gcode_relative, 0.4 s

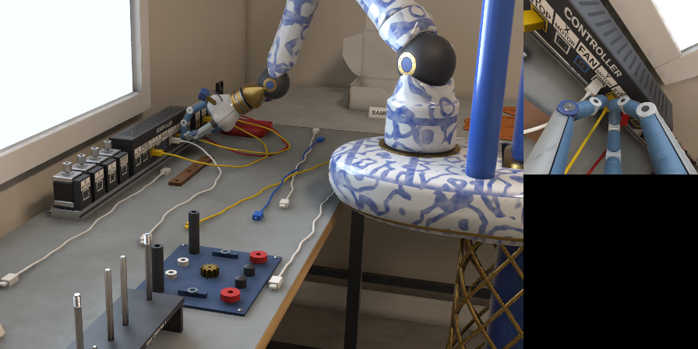R 619 -151 56, 84 4 -53, 21 -94 26, 5, tips 0 -14 146, 4 1 142, -8 12 146. Base. Camera -40 1513 527, 26 -92 -31, -96 -28 2

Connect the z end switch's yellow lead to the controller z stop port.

G91 G1 X1.6 Y-0.5 Z0.2 A0.0 B0.0 C0.0 S22.1
M100 (thumb) 0.0 -21.2 7.1
M100 (index) 23.3 13.2 10.0
M100 (middle) -22.8 16.5 11.1
